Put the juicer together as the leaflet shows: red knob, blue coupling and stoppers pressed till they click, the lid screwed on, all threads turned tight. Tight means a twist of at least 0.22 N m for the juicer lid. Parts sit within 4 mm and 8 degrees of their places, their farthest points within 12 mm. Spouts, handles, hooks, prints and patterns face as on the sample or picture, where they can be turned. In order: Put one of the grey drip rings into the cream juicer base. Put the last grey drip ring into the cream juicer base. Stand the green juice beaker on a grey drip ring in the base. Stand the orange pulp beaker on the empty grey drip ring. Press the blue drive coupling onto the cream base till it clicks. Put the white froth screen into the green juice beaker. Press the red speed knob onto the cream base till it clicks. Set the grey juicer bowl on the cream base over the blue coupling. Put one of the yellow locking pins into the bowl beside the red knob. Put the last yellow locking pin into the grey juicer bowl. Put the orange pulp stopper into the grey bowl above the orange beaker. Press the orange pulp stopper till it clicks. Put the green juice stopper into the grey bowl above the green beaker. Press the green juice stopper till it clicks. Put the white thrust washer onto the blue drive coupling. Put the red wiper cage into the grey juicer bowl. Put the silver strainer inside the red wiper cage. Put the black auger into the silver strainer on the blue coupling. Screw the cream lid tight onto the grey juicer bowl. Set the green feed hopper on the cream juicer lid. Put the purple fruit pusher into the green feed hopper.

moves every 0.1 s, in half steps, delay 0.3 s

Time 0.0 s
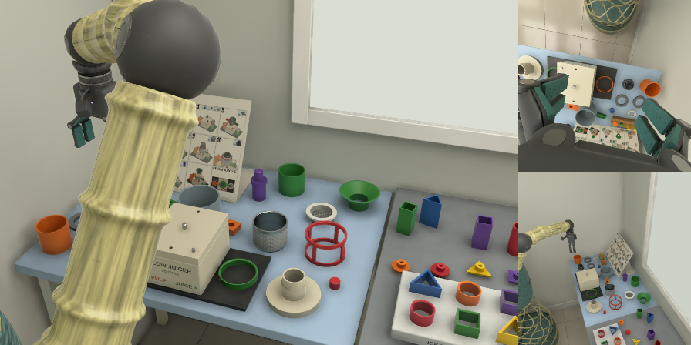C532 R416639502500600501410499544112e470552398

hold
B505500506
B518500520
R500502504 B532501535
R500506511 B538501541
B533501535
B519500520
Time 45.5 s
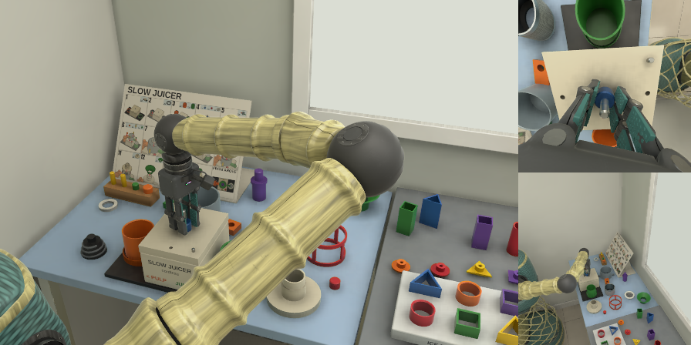C532 R451693510500600501436501423028e536606430

R498498500498500500514
hold
hold
hold
R500502500
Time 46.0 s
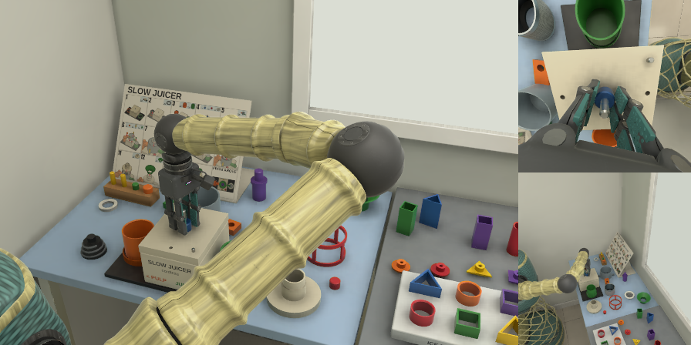C532 R450693510500600501436500423035e536607430

hold
hold
hold
R500480498
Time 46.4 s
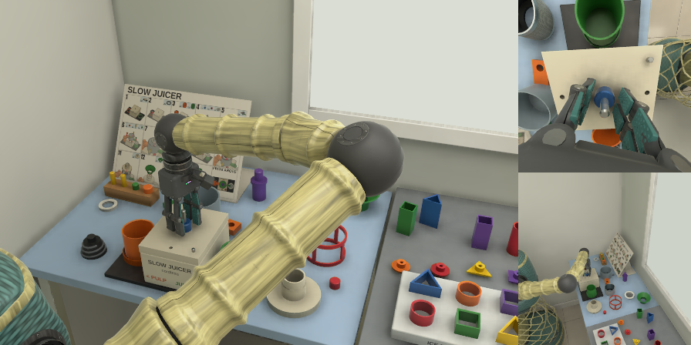C532 R450693510500600500436500423042e536607430

R500458500
R507430504e499478480
R519414512500498500507e502480477
R549426529500492500500e509492477
R575454545500488500510e514508484
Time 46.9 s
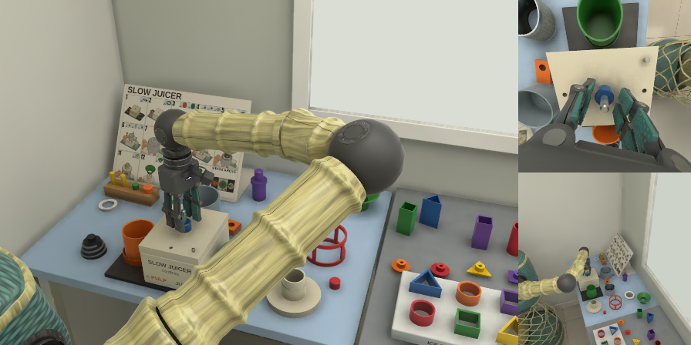C532 R451689510500600500436500423042e535604429

R590480553500486500500e518520489
R593496557500484498506e517526496
R590516553500484498500e515532502
R588534554500484498505e516536506
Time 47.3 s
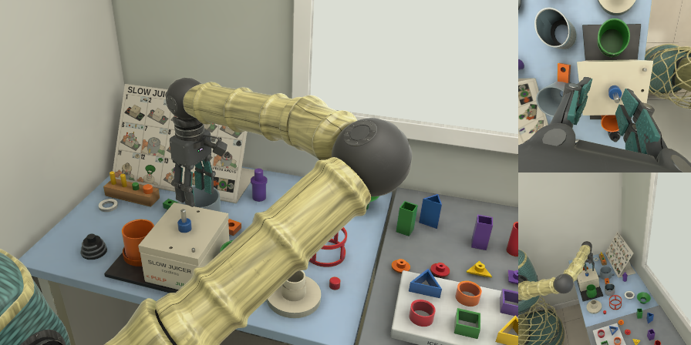C532 R460674516499600500440500420056e537603424

R585550550502486500500e515538509
R585558549502486500506e513540511
R582560547501486498500e510542516
R581558550501486498505e509540518
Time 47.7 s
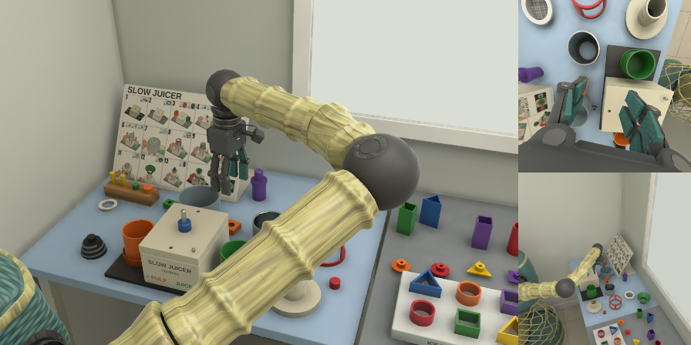C532 R480676527499600499450499413068e541610424

R579560550502484500500e505540521
R578560548502484500506e504540522
R580560548501486498500e500540525
R581560550501486498505e498540525
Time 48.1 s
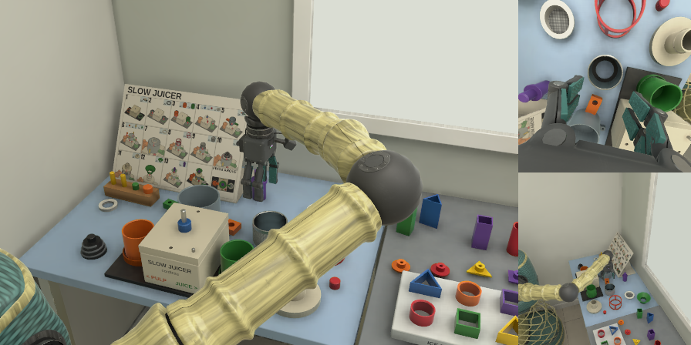C532 R498688538499600500459499409080e543618427

R581560550501486498500e495542530
R580560548501486498508e494544533
R580560548502486500500
R573556545502486500500
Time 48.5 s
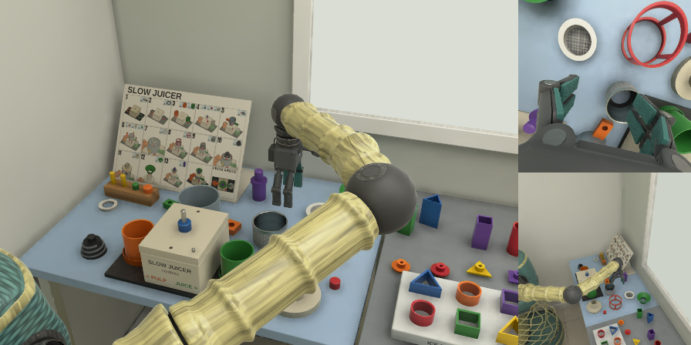C532 R516700548499600500470500405093e544627433

R556544535501488498500
R537530526501492498500
R518514512
hold
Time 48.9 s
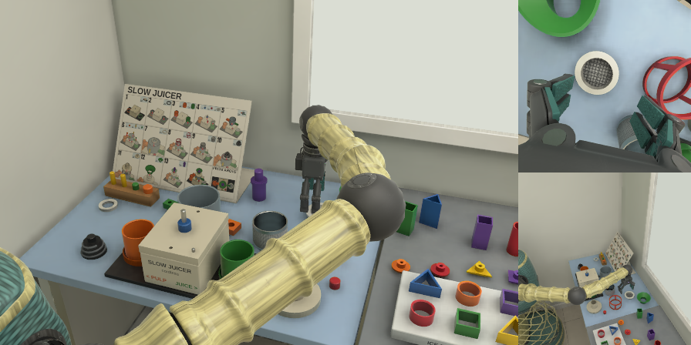C532 R533713558499600500480499402101e541636440

R498500500
hold
hold
hold
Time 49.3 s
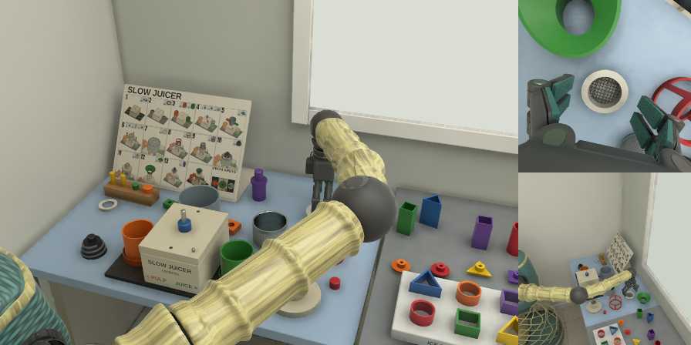C532 R539717561499600500483500401101e540639443

hold
R498498500
hold
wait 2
R500516500
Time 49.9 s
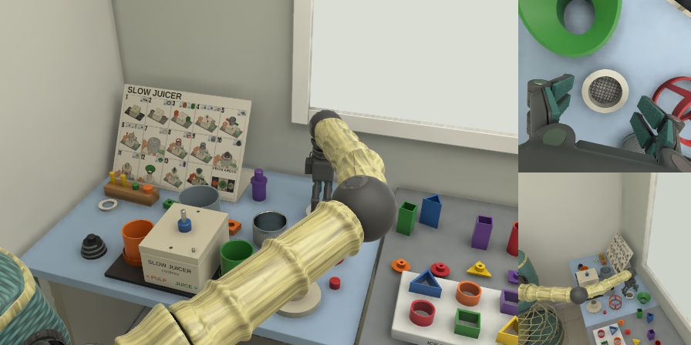C532 R538717562500600500483500401101e540639443

R501532498e504522501
R501540498
R500536500
R498518500
hold
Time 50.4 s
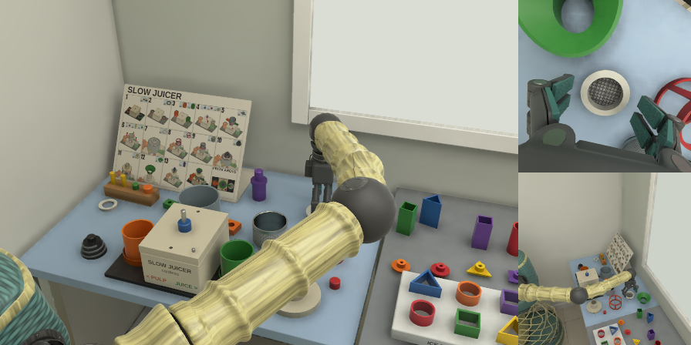C532 R539720562500600500483500401101e540641443

hold
R500500500500500500478
hold
hold
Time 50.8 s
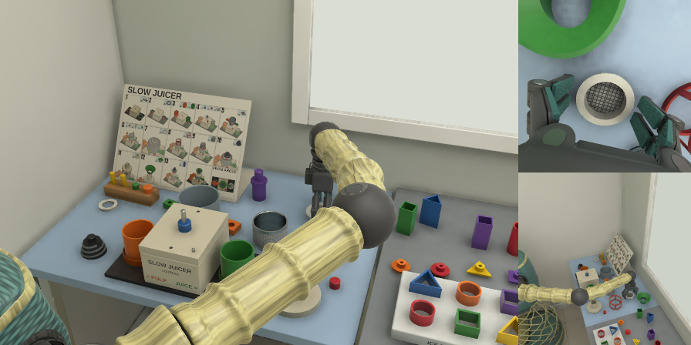C532 R539725562500600500483500401101e540643444

hold
R498500499
hold
hold
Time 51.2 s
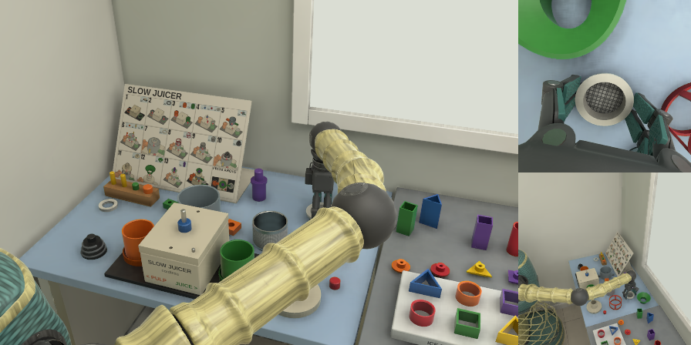C532 R539725562500600500483500401085e540643444

hold
R500482500
R498462499
R489434490
R478418477e511462472
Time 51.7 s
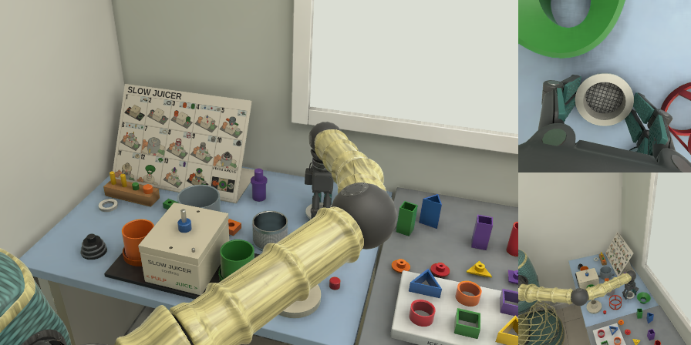C532 R539725561500600500483500401084e540643444

R457426453e522460455
R440448437e527464444
R432460429e526466442
R431462425e525470444
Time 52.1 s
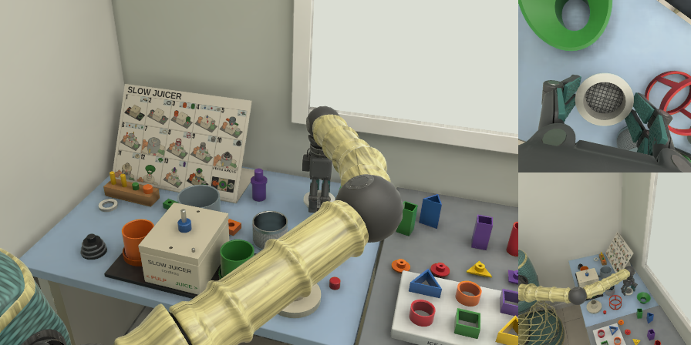C532 R535711558500600501483501401084e541637440

R431462425e522472447
R431464425e518476450
R429466425e517480452
R429468425e514480457
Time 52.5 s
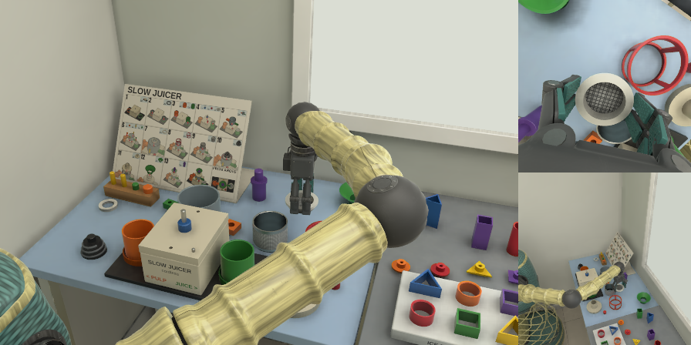C532 R521702542500600501483501401084e547629427

R429474423e512480458
R426482422e511486462
R426492422e510490466
R427502424e509494471
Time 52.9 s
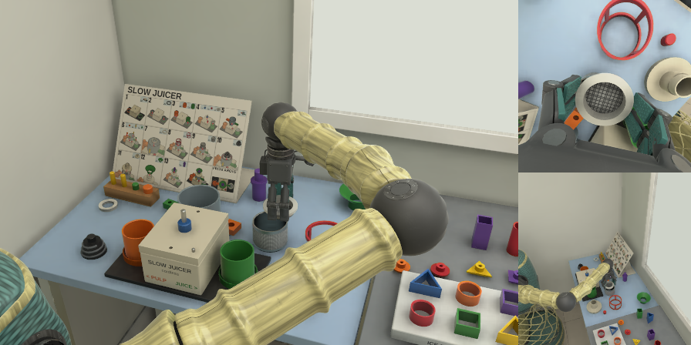C532 R506695526500600501483501401084e551624417

R429514425e507498478
R433524431e506502484
R449526445e504504491
R468522465e503506495
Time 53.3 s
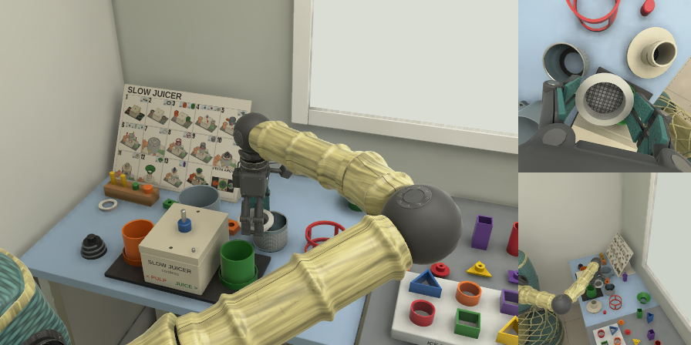C532 R491694510500600501483501401084e553621409

R483512484
hold
hold
hold
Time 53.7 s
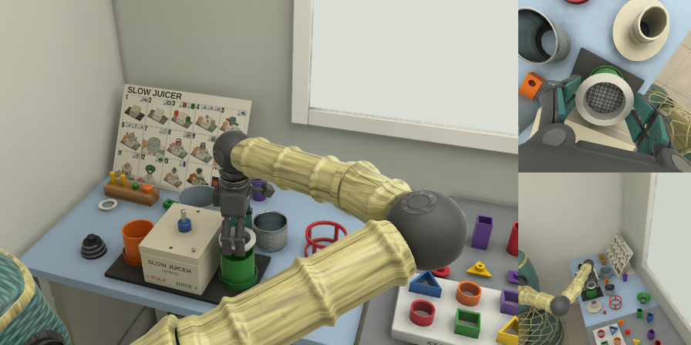C532 R482699499500600500483500401084e554622406

R500508500
R501516498
R500520498
R500520500
R500520500
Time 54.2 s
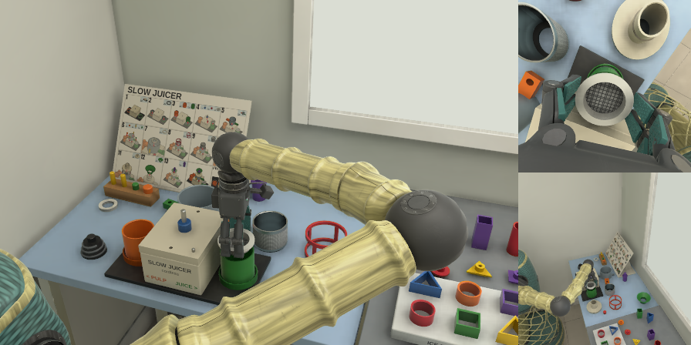C532 R482700499500600500483500401084e554622406

R498518500
R498510500
hold
hold
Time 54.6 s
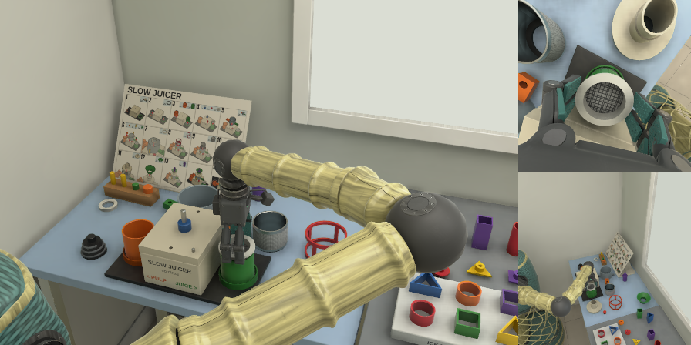C532 R482704499500600500483500401084e555624406

R500500498500500500511
hold
hold
hold
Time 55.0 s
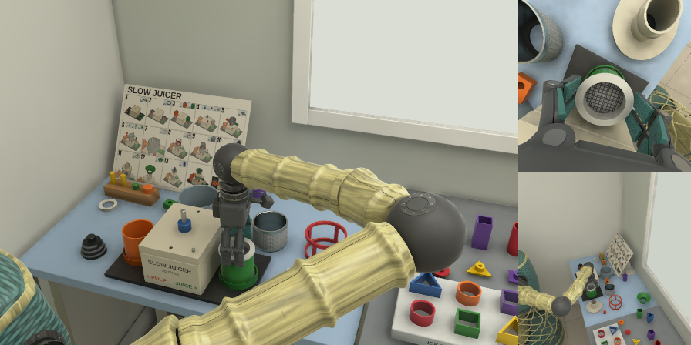C532 R482706499500600500483500401084e555624407

hold
hold
R500480500e501496496
R508462500500498500490e501494489
R542460495500494500500e513504464
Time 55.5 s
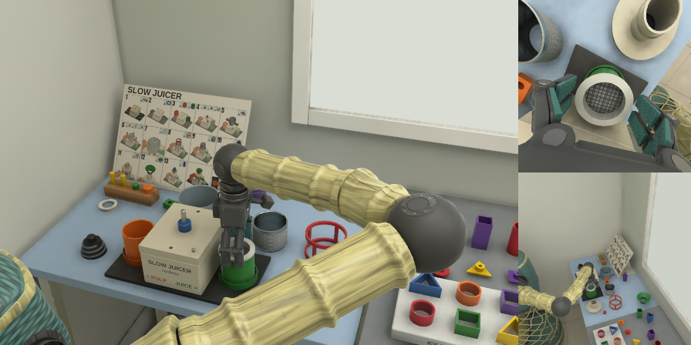C532 R482706499500600500483500401095e555624407

R582470491500488500485e522514441
R606480487500484500500e525520430
R611490488500484498490e526528431
R611498488500482498500e521532439
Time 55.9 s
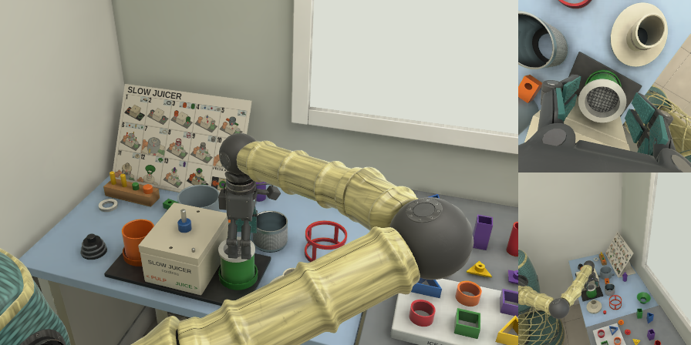C532 R488699498500600500486500401082e556624403

R611506488500482500490e519534444
R606522487500482500500
R600540489500482498490
R589560492500482498500
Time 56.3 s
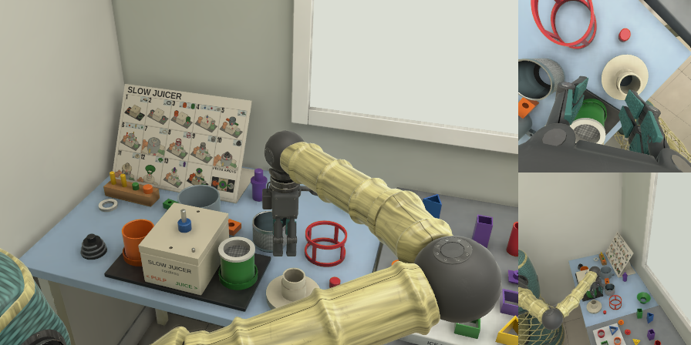C532 R512697496499600500500500400062e561630388

R577570493500484498496
R554562492500488498500e508532483
R532542496501492498500
R514522498
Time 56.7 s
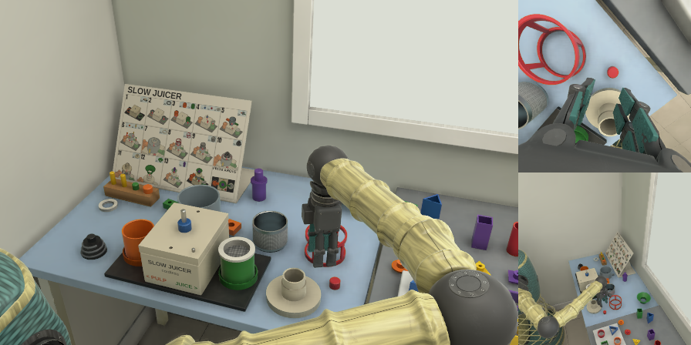C532 R533707494499600500513500401041e564636379

hold
hold
hold
R498516499
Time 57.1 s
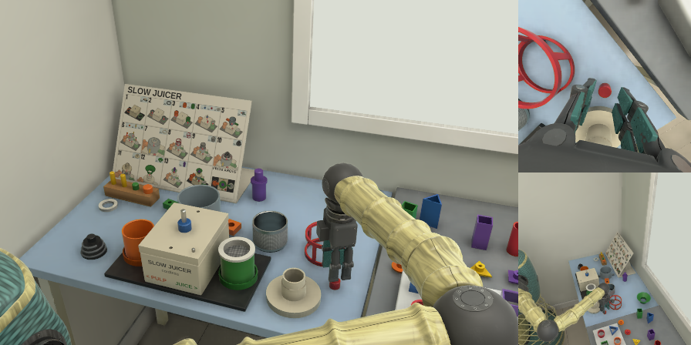C532 R540715493500600500518500402040e566641377

R498534499500498500500
R498542500
R498540500
R498524499
hold
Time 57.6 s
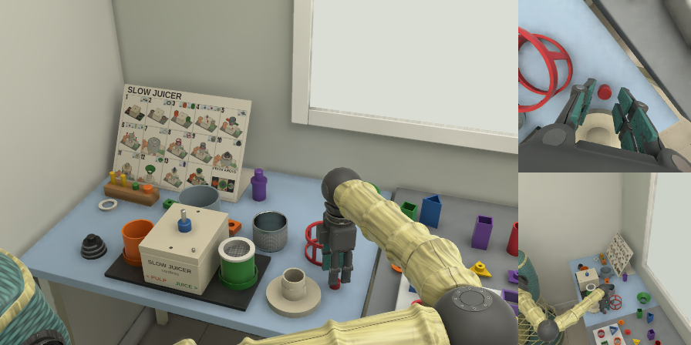C532 R540719493500600500518500402040e566642377

hold
R498498500500500500460
hold
hold
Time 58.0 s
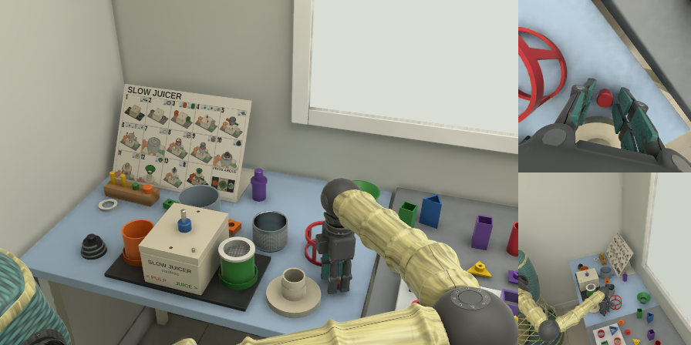C532 R539724492500600500518500402040e566643378

hold
hold
hold
R500480500
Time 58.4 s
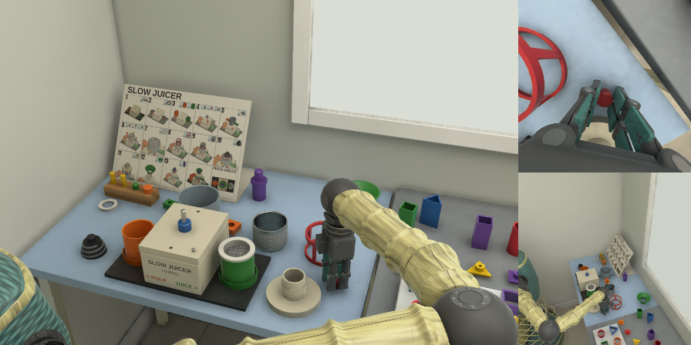C532 R539724493500600500518500402023e566643378

R498460500
R485432500e498484492
R467416500e497480497
R442418498e494472508
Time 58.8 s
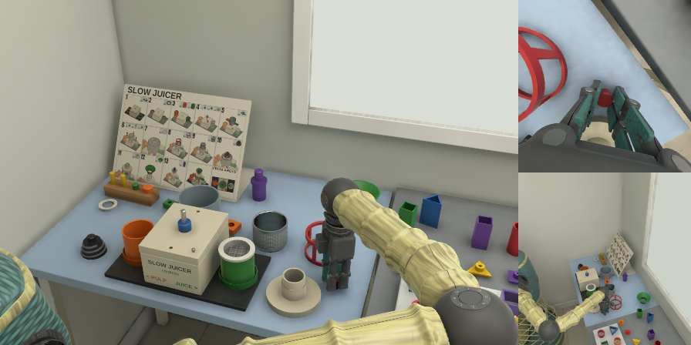C532 R540723493500600500518500402022e566643377

R419432498e492470518
R406442497e491470523
R404444496e490466525
R406444495e487464530
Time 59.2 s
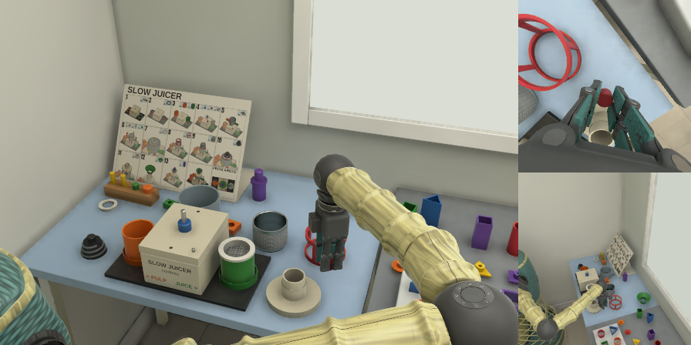C532 R533707492500600501518501402022e565638377

R406444497e486464535
R404446498e483460537
R402448498e481458540
R400458497e478460545
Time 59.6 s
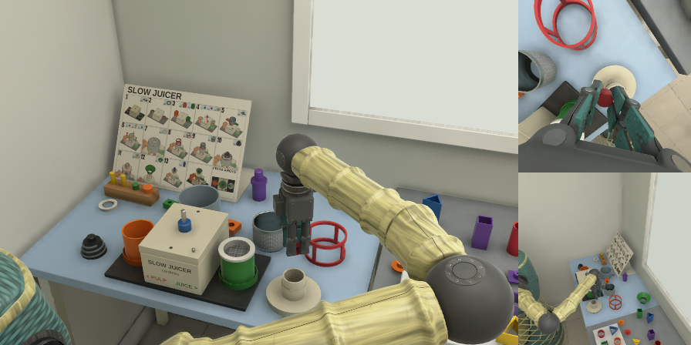C532 R515696492501600501518500402022e563631382

R396468498e476460550
R392484497e473462556
R392498497e470464561
R394514496e469472566
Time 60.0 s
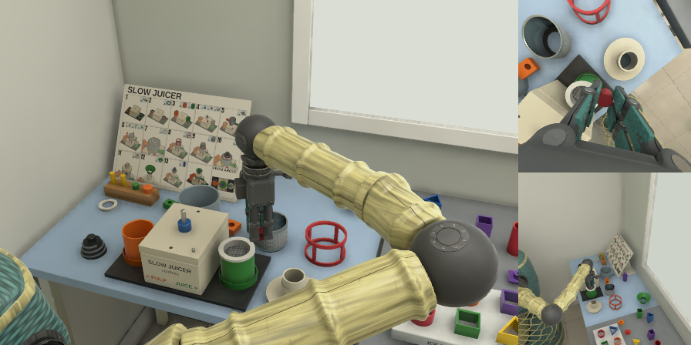C532 R492684491501600500518500402022e559622391

R400526497e467478566
R425528497e474488552
R452522498e482494536
R477512500e494500516
